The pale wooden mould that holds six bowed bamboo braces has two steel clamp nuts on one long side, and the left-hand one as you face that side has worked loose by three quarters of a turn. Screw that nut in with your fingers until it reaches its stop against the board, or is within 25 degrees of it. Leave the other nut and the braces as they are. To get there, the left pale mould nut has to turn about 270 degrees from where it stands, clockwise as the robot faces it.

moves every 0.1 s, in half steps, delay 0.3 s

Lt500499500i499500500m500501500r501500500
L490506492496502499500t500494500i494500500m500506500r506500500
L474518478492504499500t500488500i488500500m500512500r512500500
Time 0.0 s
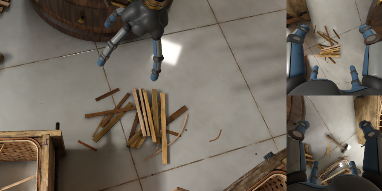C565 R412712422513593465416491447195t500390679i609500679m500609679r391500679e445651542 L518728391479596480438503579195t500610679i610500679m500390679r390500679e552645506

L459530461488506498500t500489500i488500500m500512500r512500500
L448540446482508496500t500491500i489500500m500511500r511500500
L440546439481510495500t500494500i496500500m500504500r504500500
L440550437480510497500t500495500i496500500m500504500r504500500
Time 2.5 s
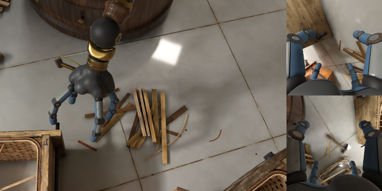C565 R412712422513593465416491447195t500390679i609500679m500609679r391500679e445651542 L485761349480582447458542581159t500590679i589500679m500411679r411500679e540655469

L506532468
L503534482
L500530496
L494522500
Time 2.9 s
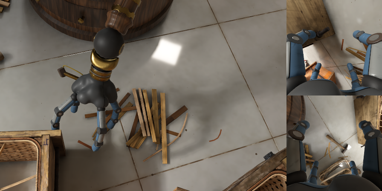C565 R412712422513593465416491447195t500390679i609500679m500609679r391500679e445651542 L487765342479582446459543580160t500590679i589500679m500411679r411500679e538655463

L491518501
L489520500i497502501
L489520500501500496500
L483512500i492503502
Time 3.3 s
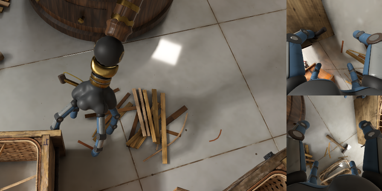C565 R412712422513593465416491447195t500390679i609500679m500609679r391500679e445651542 L486771340478581445458543580160t500590679i593498678m500411679r411500679e536655458

L478496500i491503502
L488472498i492502502
L504456500i499499500
L523466502
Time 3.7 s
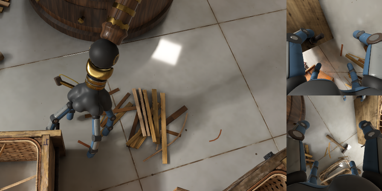C565 R412712422513593465416491447195t500390679i609500679m500609679r391500679e445651542 L483774340479581446459543580160t500590679i591501679m500411679r411500679e534654454

L533488502i503499499
L523510500
L508524501
L496522500
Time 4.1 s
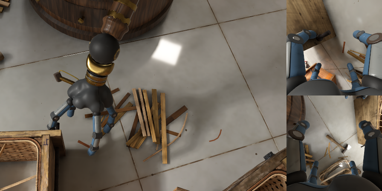C565 R412712422513593465416491447195t500390679i609500679m500609679r391500679e445651542 L485767340479582446459543581160t500590679i588500679m500411679r411500679e536655458

L491518501
L489520500i496501501
L489520500i494502502
L483512500i492502502
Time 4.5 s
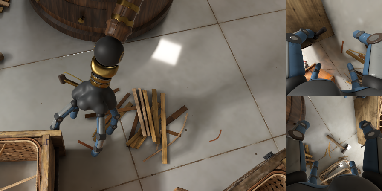C565 R412712422513593465416491447195t500390679i609500679m500609679r391500679e445651542 L486771340478581445459543580160t500590679i594498678m500411679r411500679e536655458

L477496498i490502502
L488472498i491501502
L504456501i499500500
L523466502i502499500
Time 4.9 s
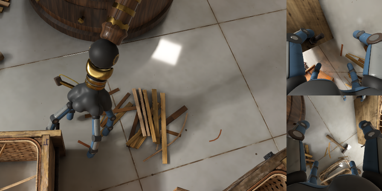C565 R412712422513593465416491447195t500390679i609500679m500609679r391500679e445651542 L483774340479581446459543580160t500590679i591500679m500411679r411500679e534654454

L533486502
L525510501
L508526501
L494524500
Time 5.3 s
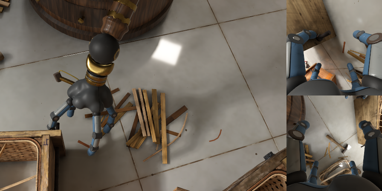C565 R412712422513593465416491447195t500390679i609500679m500609679r391500679e445651542 L485767340479582446459543581160t500590679i588500679m500411679r411500679e536655458

L489518500
L490520498i497502501
L492520499i495503501
L483512500i493502501
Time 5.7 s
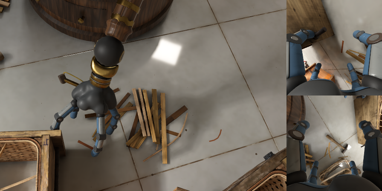C565 R412712422513593465416491447195t500390679i609500679m500609679r391500679e445651542 L486771340478581445459543580160t500590679i593498678m500411679r411500679e536655458

L477498500i491502501
L486472497i492501501
L504456500i499500500
L523466502i502499500
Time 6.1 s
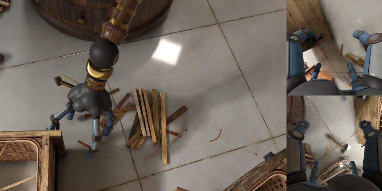C565 R412712422513593465416491447195t500390679i609500679m500609679r391500679e445651542 L483774340478581446459543580160t500590679i591500679m500411679r411500679e534654454

L533488502
L525510501
L508524501
L496524500
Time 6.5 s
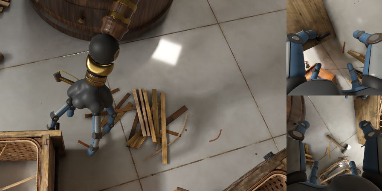C565 R412712422513593465416491447195t500390679i609500679m500609679r391500679e445651542 L485767340479582446459543581160t500590679i588500679m500411679r411500679e536655458

L491518501
L490520498i497502501
L490520498i494502502
L483512500i492502502
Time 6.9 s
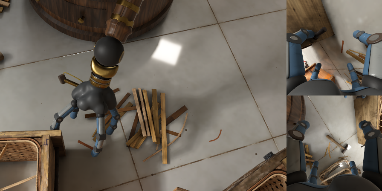C565 R412712422513593465416491447195t500390679i609500679m500609679r391500679e445651542 L486771340478581445459543580160t500590679i594498678m500411679r411500679e536655458

L477498500i490502502
L486472497
L503456499i499500500
L523466502i502499500
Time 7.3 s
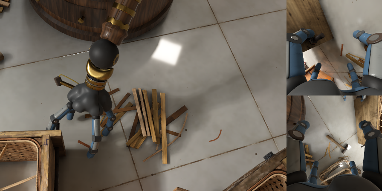C565 R412712422513593465416491447195t500390679i609500679m500609679r391500679e445651542 L483774340479581446459543580160t500590679i591500679m500411679r411500679e534654454

L535486503
L525510501
L506526500
L496524500
